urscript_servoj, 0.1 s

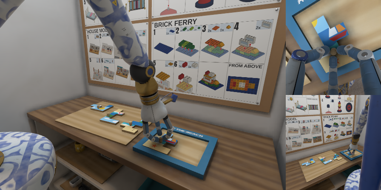R joints 1 35 6 113 -7 15 128, 556 45 50, 29 5 -95, -43 -88 -18, 17, tips 0 -17 146, 15 8 145, -13 7 146. Torso joints 511. Base. Camera 281 -382 350, 42 86 -28, 90 -44 -1
servoj([0.0180, 0.6131, 0.1132, 1.9795, -0.1268, 0.2532, 2.2278])
rq_move(225)
set_thumb([0.000, -0.017, 0.146])
set_index([0.015, 0.008, 0.145])
set_middle([-0.013, 0.007, 0.146])
set_torso([0.511])
set_base([0.000, 0.000, 0.0000])

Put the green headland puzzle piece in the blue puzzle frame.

servoj([0.0024, 0.5139, 0.1225, 2.0288, -0.1182, 0.2563, 2.2204])
rq_move(215)
set_thumb([0.000, -0.019, 0.146])
set_index([0.017, 0.010, 0.146])
set_middle([-0.017, 0.010, 0.147])
